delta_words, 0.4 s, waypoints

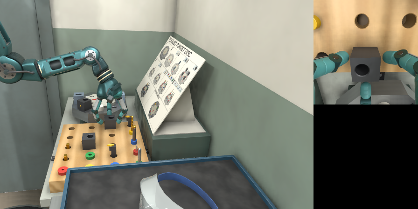R -154 458 846, -1 100 0, -95 -1 32, 59, tips 0 -37 152, 33 19 152, -33 19 152. Base. Camera 1387, 3 42 91, 100 -6 0

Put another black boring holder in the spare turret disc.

R right 0 tipaway 0 close 8t500506500i494497500m506496500 B500500500
